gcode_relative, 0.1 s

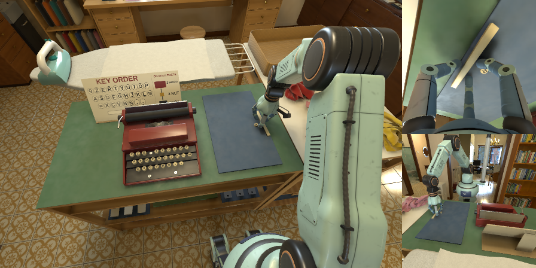R 526 -153 843, 0 0 -100, -6 100 0, 35, tips 0 -25 147, 22 13 147, -22 13 146. Base. Head -8 56. Camera 43 200 1515, 55 -8 -83, -14 -99 0

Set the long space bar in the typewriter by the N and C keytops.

G91 G1 X0.0 Y0.0 Z0.0 A0.0 B0.0 C0.0 S31.9
M100 (thumb) 0.0 2.5 0.0
M100 (index) -2.0 -1.6 0.0
M100 (middle) 4.5 -2.6 0.0
